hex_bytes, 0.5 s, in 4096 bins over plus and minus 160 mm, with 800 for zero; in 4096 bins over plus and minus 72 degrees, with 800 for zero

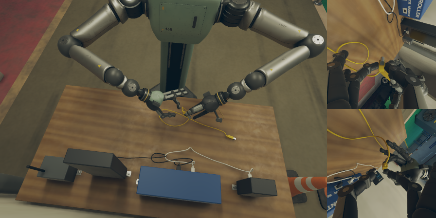R 73 745 385, 84 50 -19, 50 -61 62, 26, tips 0 -23 145, 23 103 129, 0 21 146, -23 102 129. L 140 759 376, -80 58 -18, -47 -78 -42, 7, tips 0 14 144, 23 -77 145, 0 -11 146, -23 -78 145. Base. Camera 1724, 2 88 47, 100 -2 0

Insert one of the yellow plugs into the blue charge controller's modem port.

7F0811834800800800CAD800800800800800800800800800800800800802800800800800800FFF8008A586680080F8088007188B480081080C800800800
